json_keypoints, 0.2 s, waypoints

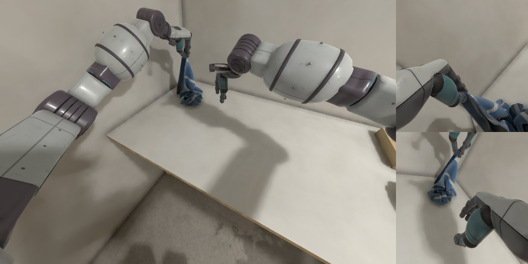R 850 8 159, 7 2 -100, 96 26 8, 52, tips 21 22 153, 30 94 155, 6 94 155. L 1048 225 275, 48 0 -88, -74 54 -40, 0, tips 20 -46 153, 31 -62 155, 8 -61 154. Base. Head 10 45. Camera 241 14 502, 70 12 -71, 17 -98 0
{"right": {"points": [841.7, 5.4, 278.5, 815.9, -1.4, 156.1, 885.1, 17.0, 161.6], "thumb": [21.5, 21.8, 153.4], "index": [29.9, 94.0, 154.9], "middle": [6.1, 94.1, 154.8]}, "left": {"points": [990.4, 224.3, 380.1, 1040.5, 230.1, 270.8, 1055.3, 219.3, 278.8], "thumb": [19.7, -46.2, 153.4], "index": [30.8, -61.9, 154.7], "middle": [7.8, -61.1, 153.8]}, "base": [0.0, 0.0, 0.000], "head": [0.173, 0.787]}

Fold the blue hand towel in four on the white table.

{"right": {"points": [841.6, 5.4, 278.6, 815.9, -1.3, 156.2, 885.0, 17.1, 161.7], "thumb": [21.8, 21.9, 153.5], "index": [29.9, 94.2, 154.9], "middle": [6.0, 93.8, 154.2]}, "left": {"points": [995.7, 223.9, 405.3, 1042.7, 228.4, 294.6, 1058.0, 218.3, 302.5], "thumb": [25.8, -82.6, 137.5], "index": [28.3, -38.3, 143.4], "middle": [6.9, -51.5, 148.7]}}
